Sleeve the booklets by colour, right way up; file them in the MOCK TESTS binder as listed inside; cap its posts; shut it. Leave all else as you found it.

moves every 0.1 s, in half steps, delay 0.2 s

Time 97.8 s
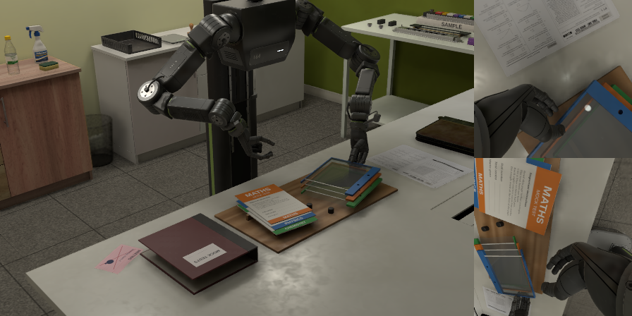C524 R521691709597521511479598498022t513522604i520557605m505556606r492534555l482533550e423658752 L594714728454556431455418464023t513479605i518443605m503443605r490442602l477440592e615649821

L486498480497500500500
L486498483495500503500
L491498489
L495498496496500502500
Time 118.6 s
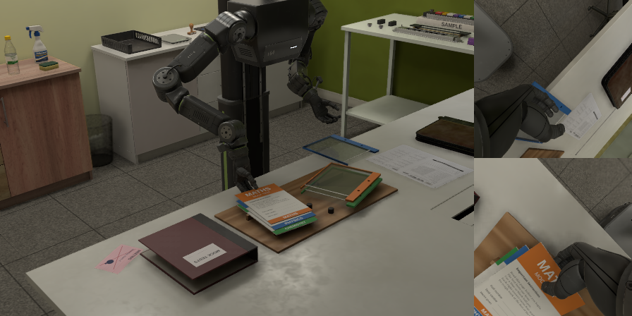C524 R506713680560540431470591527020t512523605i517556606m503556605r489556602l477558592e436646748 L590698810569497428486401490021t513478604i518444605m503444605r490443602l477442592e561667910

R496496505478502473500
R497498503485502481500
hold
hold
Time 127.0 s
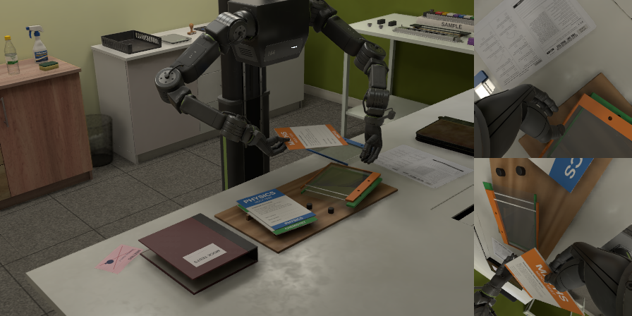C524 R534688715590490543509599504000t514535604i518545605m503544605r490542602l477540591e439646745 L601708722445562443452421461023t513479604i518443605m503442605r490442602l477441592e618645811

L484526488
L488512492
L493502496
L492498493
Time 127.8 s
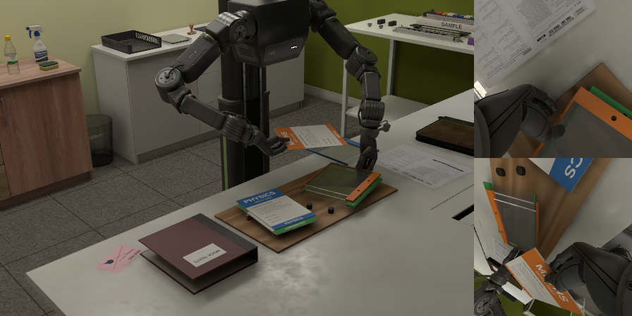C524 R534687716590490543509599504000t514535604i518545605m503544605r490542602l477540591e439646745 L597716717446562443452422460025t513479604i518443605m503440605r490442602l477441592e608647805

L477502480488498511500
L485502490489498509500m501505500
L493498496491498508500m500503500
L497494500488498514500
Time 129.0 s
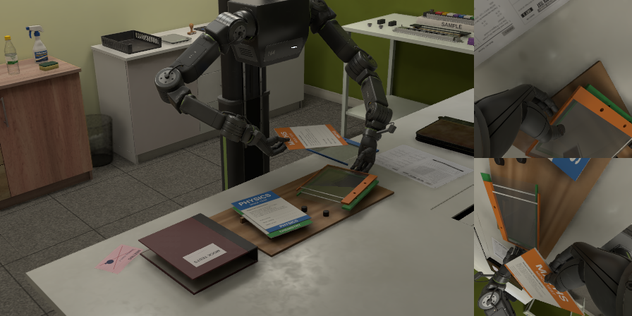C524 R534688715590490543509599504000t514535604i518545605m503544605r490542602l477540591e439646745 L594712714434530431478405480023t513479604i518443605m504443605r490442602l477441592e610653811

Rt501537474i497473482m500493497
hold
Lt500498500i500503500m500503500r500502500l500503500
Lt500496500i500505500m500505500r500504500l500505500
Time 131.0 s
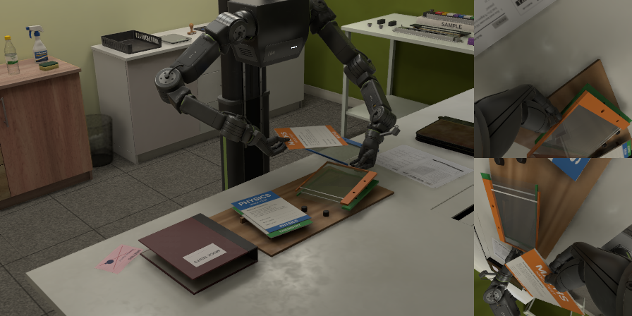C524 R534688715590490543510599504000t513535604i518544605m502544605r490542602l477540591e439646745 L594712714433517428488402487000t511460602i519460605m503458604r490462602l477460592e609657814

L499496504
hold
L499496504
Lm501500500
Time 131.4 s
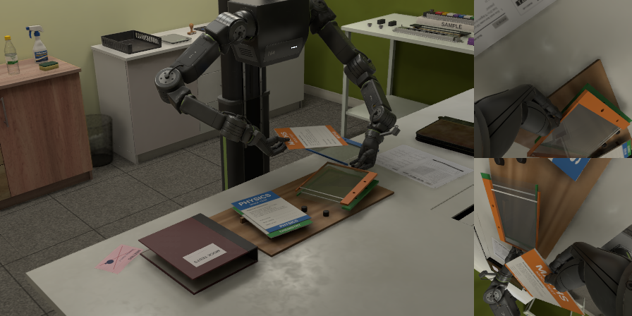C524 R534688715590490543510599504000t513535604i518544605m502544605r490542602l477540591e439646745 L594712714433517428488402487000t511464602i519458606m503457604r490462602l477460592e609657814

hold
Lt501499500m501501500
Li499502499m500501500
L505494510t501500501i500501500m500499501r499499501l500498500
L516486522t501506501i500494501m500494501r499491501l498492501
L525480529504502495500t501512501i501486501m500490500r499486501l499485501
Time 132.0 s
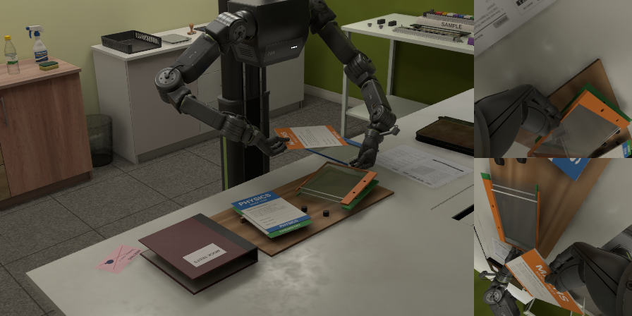C524 R534688715590490543510599504000t513535604i518544605m502544605r490542602l477540591e439646745 L594712714433517428488402487000t511465603i519458605m504457605r490462602l477460592e610657814

L525474529512502486500t501513501i499486500m500487500r500485500l500486500
L519474524520502477500i499489499r501491499l501488499
L513474519522502472500i499495499r501493499l501494499
L511476515525502468500l501496500
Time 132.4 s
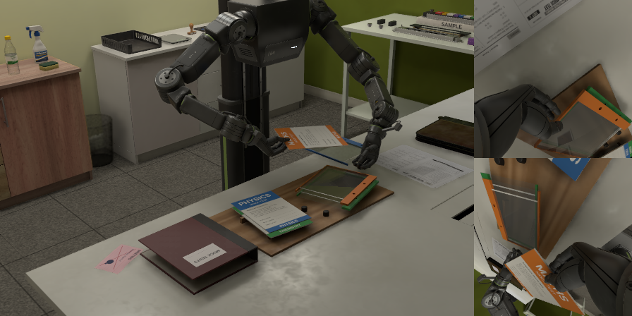C524 R534688715590490543509599504000t513535604i518544605m502544605r490542602l477540591e439646745 L598709718433521429485402485014t512475604i519447606m503448605r489449603l476447593e615656818

L509476514525504468500
L509476514526504467500l500499500
L509476514526502467500
L506480511521502473500
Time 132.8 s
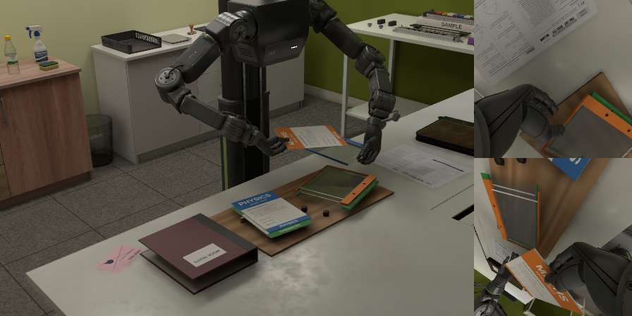C524 R534688715590489543510599504000t513535604i518544605m502544605r490542602l477540591e439646745 L600706721438543435468410471023t512479604i518443605m503443605r490442602l477440592e619649817

L505488507
L502496504505500494500
Rt500537475i497473482m502493497 L502498504
hold
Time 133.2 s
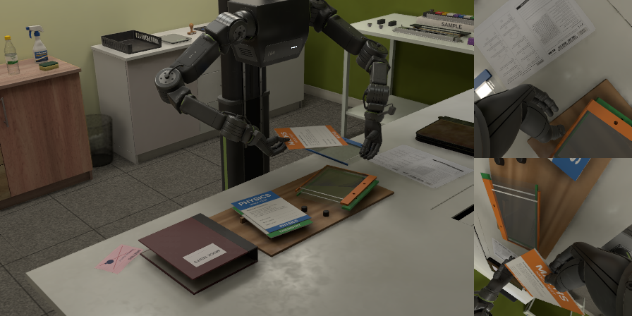C524 R534688715590489543510599504000t513535604i518544605m502544605r490542602l478540591e439646745 L602703723446561442453421461024t512479604i518442605m503443605r490442602l477440592e620643813

hold
R478498489500514497500t501538474m500494497r500496498 L475498505498490496500
R456500475502528494500 L449498506497480492500
R437500466502540491500 L431498506494472489500
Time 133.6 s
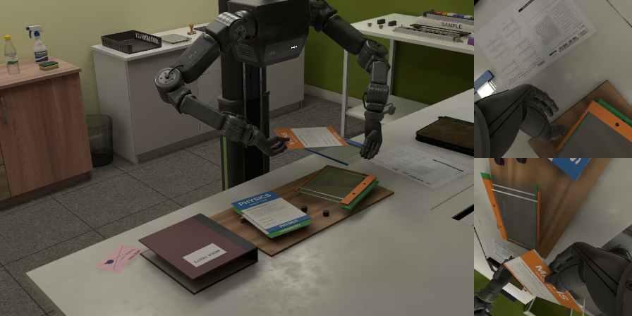C524 R534688715590490543509599504000t513534604i518544604m504544605r490542602l477540591e439646745 L602703723446562443453421460024t512479604i518442605m503443605r490442602l477440592e620643813

R434500464502542491500 L431496506491472489500
R436498463502542491500 L451498505492480493500
R439498463502542491500
R438500465501544490500
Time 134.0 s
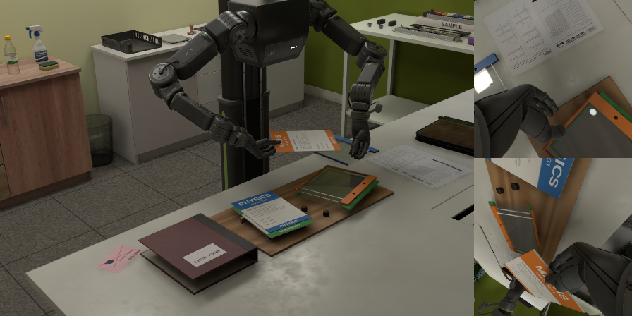C524 R525688709596486524514599503000t513534604i518544604m504544605r490542602l478540591e432643751 L592703723459563434454423456024t512479604i518442605m503443605r490442602l477440592e619645813

R439500466501542490500
R457498476501528493500 L500498503
R479498490501514496500
R496498499
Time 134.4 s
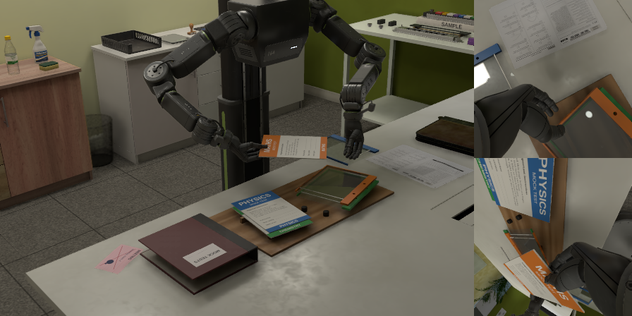C524 R514688701598481499519598499000t513534604i518544604m504544605r490542602l477540591e427644761 L589703723462562431455423455024t512479604i518442605m503443605r490442602l477440592e618646812

hold
hold
hold
hold
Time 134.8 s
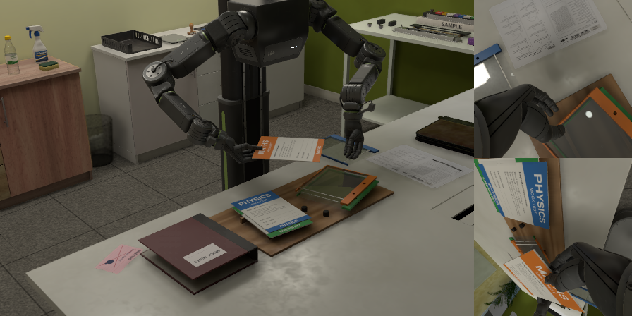C524 R512688699598479493521598499000t513534604i518544604m504544605r490542602l477540591e427645763 L589703723462562431455423455024t512479604i518442605m503443605r490442602l477440592e618646812

L495522496
L494546489
L489560485
L489558485
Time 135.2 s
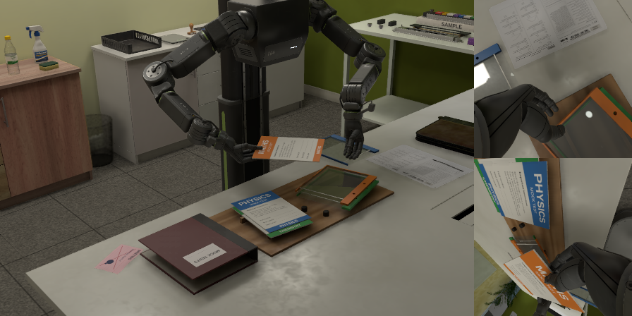C524 R512688700598479493521598499000t513534604i518544604m504544605r490542602l477540591e427645763 L589704723462562431455423455024t512479604i518442605m503443605r490442602l477440592e617646812

L489542485
L491524486
L492510491
L495504496
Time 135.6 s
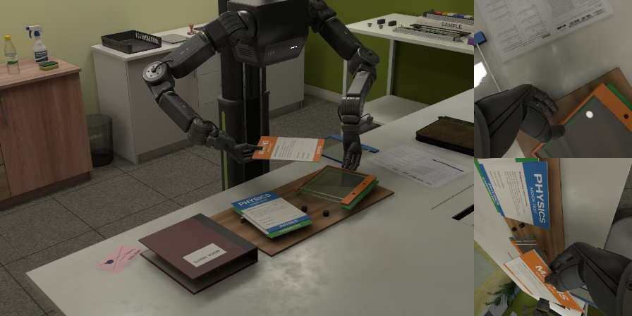C524 R512688699598479493521598499000t513534604i518544604m504544605r490542602l477540591e427645763 L587714719462562431455423455024t512479604i518442605m503443605r490442602l477440592e611650809

L495500493
L494498489
L490498484
L489498482499500502500m500499500
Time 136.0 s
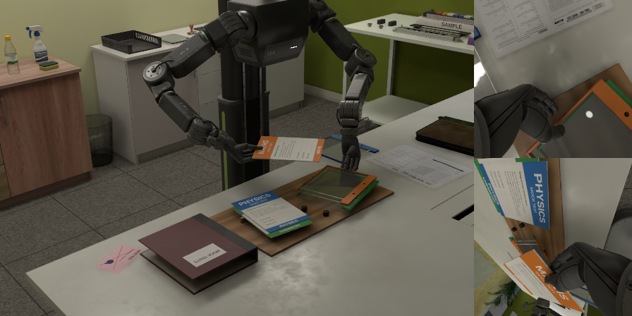C524 R512688700598479493521598499000t513534604i518544604m504544605r490542602l477540591e427645763 L586716718462562431455423455023t512479604i518442605m504443605r490442602l477440592e609650807

L491498486493500505500
L494498492486500507500
L497500497486500507500
L500498500
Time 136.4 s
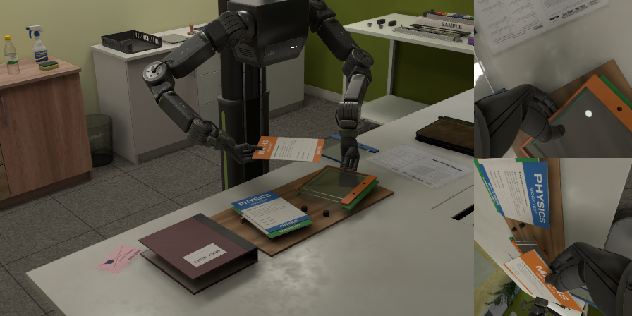C524 R512688699598479493521598499000t513534604i518544604m504544605r490542602l477540591e427645763 L584715714461561431456422456024t512479604i518442605m504443605r490442602l477440592e606649805

L500490500m500498500
L500482503
L502482507
L505488512m500501500
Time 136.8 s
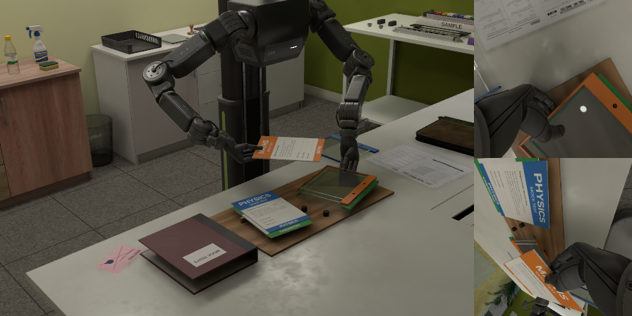C524 R512688700598479493521598499000t513534604i518544604m504544605r490542602l477540591e427645763 L584715714460556427458418460024t512479604i518442605m504442605r490442602l477440592e607650806

L507494517
L508500518
L507508514
L502516507
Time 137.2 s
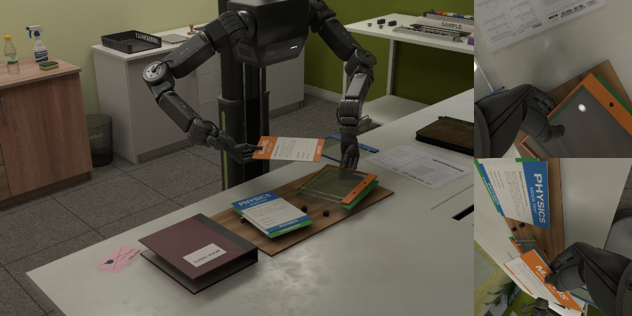C524 R512688700598479493521598499000t513534604i518544604m504544605r490542602l477540591e427645763 L585713715460556427458418460024t512479604i518442605m504442605r490442602l477440592e609650808

L502514504
Rt502537475i497473482r501495497 L499506502
L495500496
L492500491
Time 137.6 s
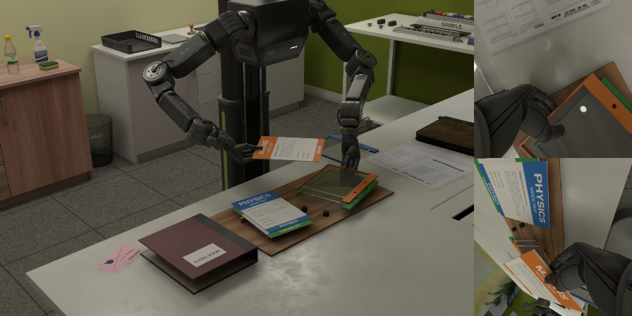C524 R512688700598479493521598499000t513534604i518544604m504544605r490542602l477540591e427645763 L586715716460556427458418460024t512479604i518442605m504443605r490442602l477440592e609651809

hold
L498498496499498502500m500498501
L500494500491498508500
L502490504481496515500
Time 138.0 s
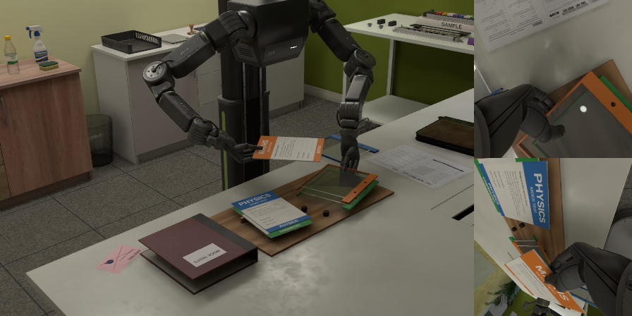C524 R512688700598479493521598499000t513534604i518544604m504544605r490542601l477540591e427645763 L585715715460556427458418460023t512479604i518442605m504444605r490442602l477440592e608651808

Rm500495498r501496498 L505488507476496522500
L506486508476496524500
L505488507476496527500m500501499
L503494505477496530500
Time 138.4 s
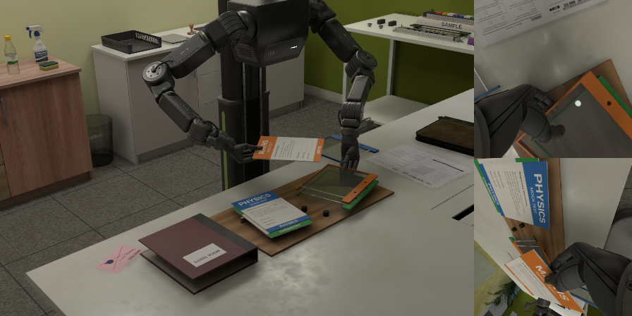C524 R512688699598479493521598499000t513534604i518544604m504544605r490542601l477540591e427645763 L585714715457546422465412467024t512479604i518442605m504442606r490442602l477440592e611653811

L503496505477494533500
L505496504479494530500
L505498504484496521500
hold
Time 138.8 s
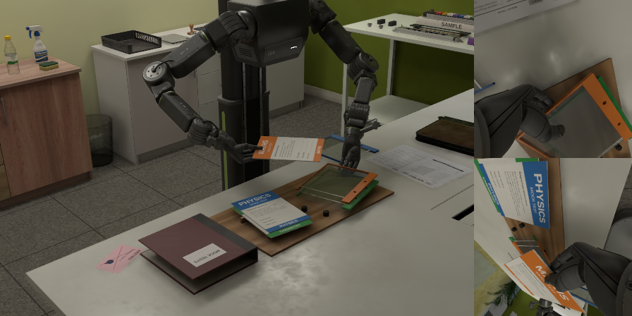C524 R512688700598479493521598499000t513534604i518544604m503544605r490542601l477540591e427645763 L585712715453527416483404479024t512479604i518442605m504442605r490442602l477440592e613657818

hold
L500498503t500498500i500502500m500502500r500502500l500503500
Lt500496500i500504500m500504500r500505500l500505500
Lt500496500i500504500l500505500
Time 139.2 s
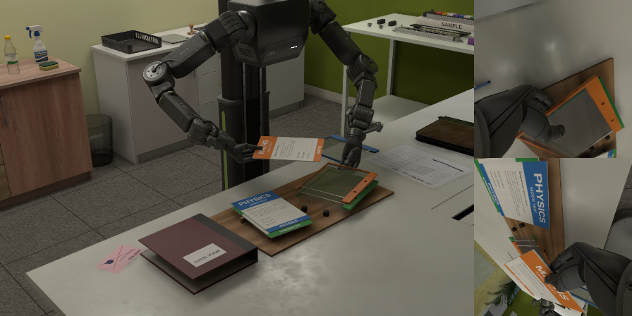C524 R512688700598479493521598499000t513534604i518544604m503544605r490542601l477540591e427645763 L586712715453517414492401485024t512479604i518442605m504442605r490442602l477440592e613659821

Lt500496500i500504500m500504500r500505500l500505500
Lt500497500i500504500m500504500r500505500l500505500
Lt500496500i500504500m500504500r500505500l500505500
Rm501494497r500497498 Lt500496500i500505500m500504500r500505500l500505500
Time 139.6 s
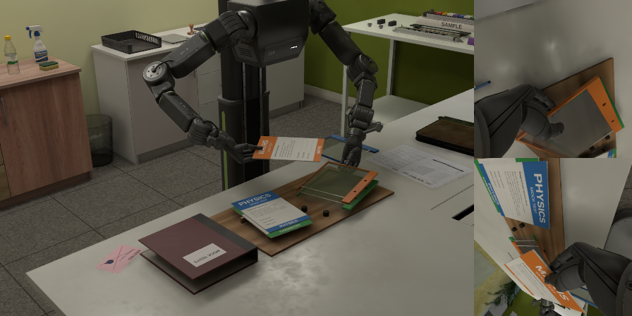C524 R512688700598479493521598499000t513534604i518544604m503544605r490542601l477540591e427645763 L586712715453517414492401485014t513474604i518447605m504447605r490447602l477446592e613659821

Lt500496500i500505500m500504500r500505500l500505500
Lt500496500i500505500m500504500r500505500l500505500
Lt500501500i500505500m500504500r500501500l500505500
Li499500500m500505500
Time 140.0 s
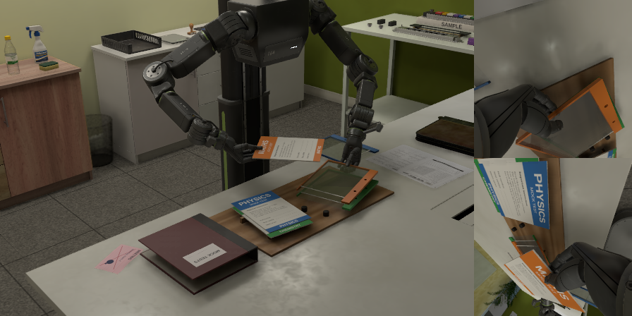C524 R512688700598479493521598499000t513534604i518544604m504544605r490542601l477540591e427645763 L586712715453517414492401485006t513471604i518452605m504451605r490452602l477452592e613659821

Lm500505500l500501500
Lt502480493i499509496m500503498r500503499l501502499
Lt505464481i499519491m500506495r500505498l501503499
Lt507456470i498525486m501511492r501506497
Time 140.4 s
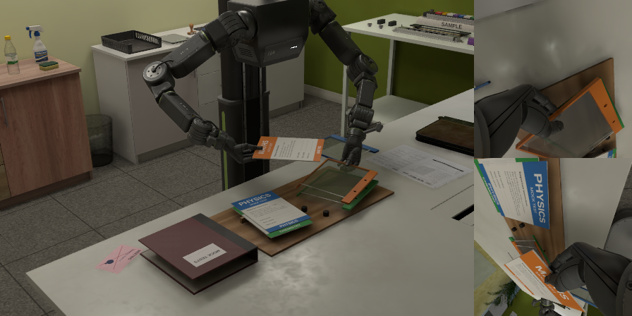C524 R512688700598479493521598499000t513534604i518544604m504544605r489542601l477540591e427645763 L586712715453517414492401485005t513473605i517454606m504456606r490453602l476456592e613659821

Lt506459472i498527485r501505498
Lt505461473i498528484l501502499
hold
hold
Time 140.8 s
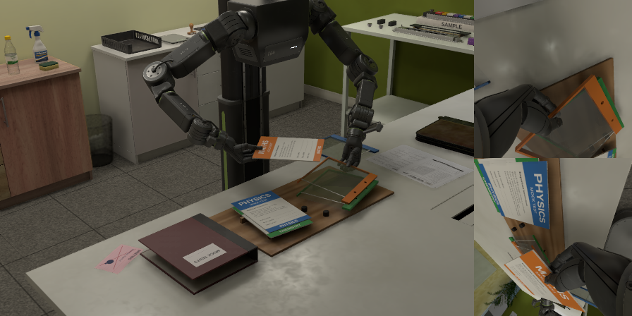C524 R512688700598479493521598499000t513534604i518544604m504544605r489542601l477540591e427645763 L586712715453517414492401485000t514467604i518454606m501455604r490456601l477457592e613659821

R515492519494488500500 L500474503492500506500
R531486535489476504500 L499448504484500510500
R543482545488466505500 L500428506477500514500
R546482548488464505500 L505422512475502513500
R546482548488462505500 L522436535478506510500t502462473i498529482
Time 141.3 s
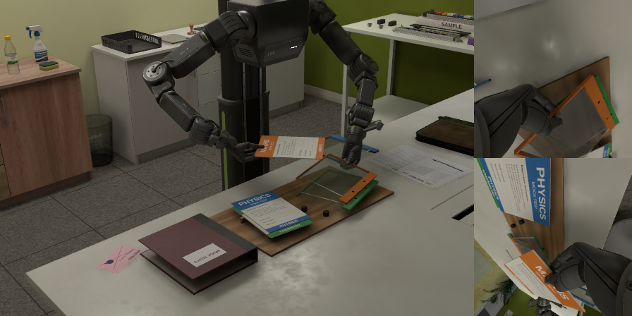C524 R514687702598480499520598497000t513534604i518544604m504544605r489542601l477540591e427645762 L586708715453513413494401489000t514468604i517454606m501456604r490458601l478459591e615659823

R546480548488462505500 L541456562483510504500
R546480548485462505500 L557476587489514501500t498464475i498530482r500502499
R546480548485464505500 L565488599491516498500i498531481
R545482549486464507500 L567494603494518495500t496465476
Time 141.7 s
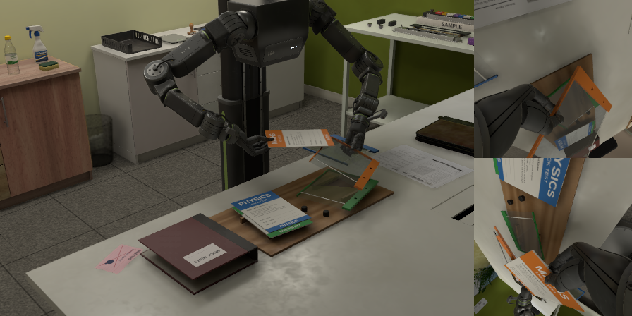C524 R522684711596484523517598494000t513534604i518544604m504544605r489542601l477540591e428642756 L589696720450499413500400501000t519465603i517452606m501457603r490460600l478459591e621659831

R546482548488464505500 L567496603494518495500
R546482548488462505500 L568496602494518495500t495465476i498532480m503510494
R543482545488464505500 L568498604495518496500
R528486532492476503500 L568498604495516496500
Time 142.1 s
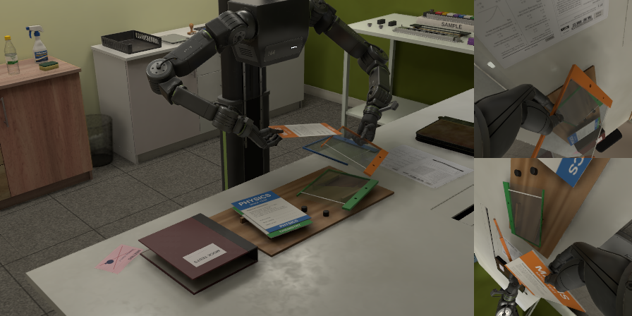C524 R530682720589491545515598490000t513534604i518544604m504544605r489542601l477540591e432639749 L601695738442497419498400505000t519465603i517452606m501458603r490461600l478459591e629656848

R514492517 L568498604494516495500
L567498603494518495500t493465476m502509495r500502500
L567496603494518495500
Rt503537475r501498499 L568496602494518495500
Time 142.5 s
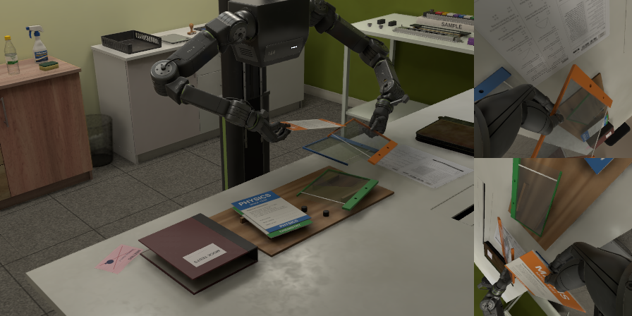C524 R536680726581496559515598487000t513534604i518544604m504544605r489542601l477540591e435639744 L613695756434497425495400508000t519465603i517452606m502458603r490461600l478459591e632653864

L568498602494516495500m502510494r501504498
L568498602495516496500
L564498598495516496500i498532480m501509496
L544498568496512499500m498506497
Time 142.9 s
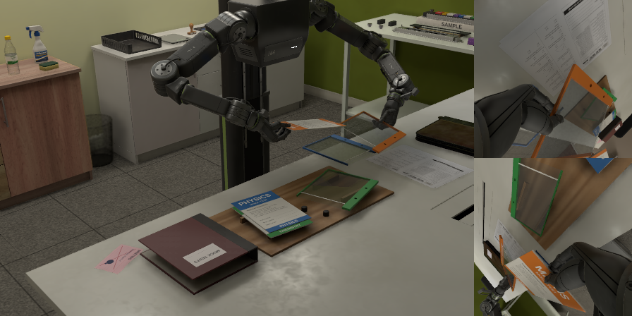C524 R536680726581496559515598487000t513534604i518544604m504544605r490543601l477540591e435639744 L624694774427497432493401512000t518465603i517452606m503457604r490462600l478459591e633648876

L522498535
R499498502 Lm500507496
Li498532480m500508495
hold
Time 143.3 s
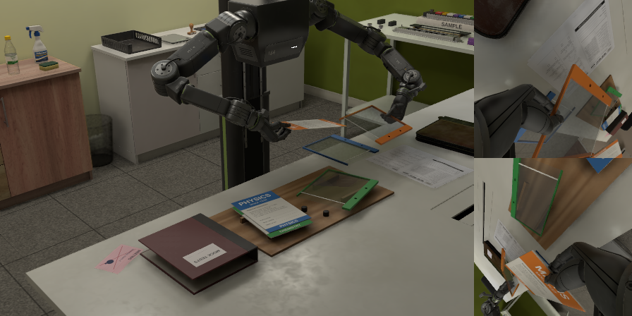C524 R536680726581496559515598487000t513534604i518544604m504544605r490543601l478540591e435639744 L633694787422497438492401514000t518466603i517452606m504457604r490462600l478459591e633645881

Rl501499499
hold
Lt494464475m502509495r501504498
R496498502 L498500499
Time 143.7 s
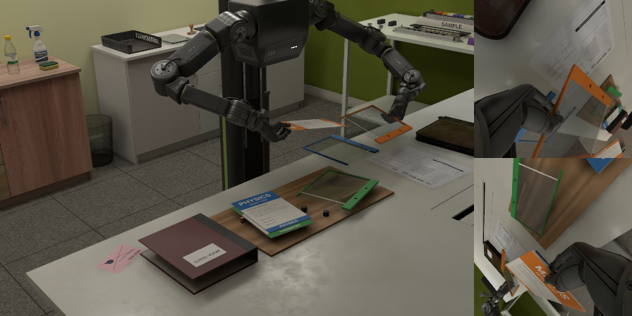C524 R536680726581496559515598487000t513534604i518544604m504544605r490543601l478540591e435639744 L633694787422497438492401514000t518466603i517452606m503457604r490462600l478459591e633645881

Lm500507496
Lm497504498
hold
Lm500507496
